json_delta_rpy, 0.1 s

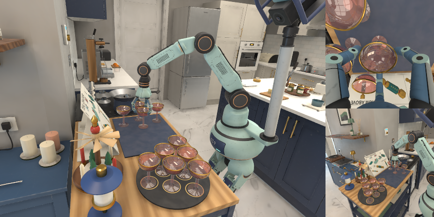R 482 -217 124, 1 0 -100, 55 84 0, 82, tips 0 -55 147, 40 22 147, -41 23 147. Base. Camera 792 816 585, -36 -85 -38, -93 37 6

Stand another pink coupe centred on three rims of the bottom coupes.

{"arm": {"grip": 0.45, "index": {"index_x": -1.0, "index_y": -0.4, "index_z": -0.6}, "middle": {"middle_x": 1.1, "middle_y": -0.4, "middle_z": -0.6}}}
